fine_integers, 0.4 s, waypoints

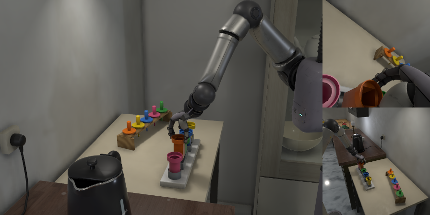R 491 -101 135, 0 0 -100, 62 -79 0, 46, tips 13 10 105, 20 68 105, 6 68 105, -8 35 47. Base. Camera 651 1008 658, -8 -94 -34, -100 10 -2
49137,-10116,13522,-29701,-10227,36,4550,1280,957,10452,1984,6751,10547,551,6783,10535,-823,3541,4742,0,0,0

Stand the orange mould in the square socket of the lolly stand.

49207,-10160,12175,-29740,-10097,-148,3110,1371,2475,10262,1887,5931,10452,554,5958,10329,-819,3466,4815,-8,-15,1
